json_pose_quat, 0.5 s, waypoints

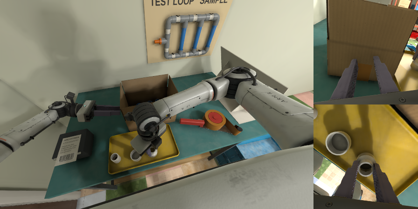R 292 -34 844, -4 -2 -100, 54 -84 0, 32. L 520 101 887, -7 -97 -24, -95 -1 32, 35. Base. Head -14 50. Camera 144 -18 1338, 62 -16 -77, -24 -97 0
{"right": {"position": [0.292, -0.034, 0.844], "rotation": [0.006, 0.960, 0.279, -0.023], "gripper": 0.032}, "left": {"position": [0.520, 0.101, 0.887], "rotation": [0.517, 0.623, -0.479, 0.339], "gripper": 0.035}, "base": [0.000, 0.000, 0.000], "head": [-0.245, 0.874]}

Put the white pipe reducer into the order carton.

{"right": {"position": [0.301, -0.042, 0.912], "rotation": [0.008, 0.965, 0.262, -0.019], "gripper": 0.000}, "left": {"position": [0.520, 0.102, 0.887]}}
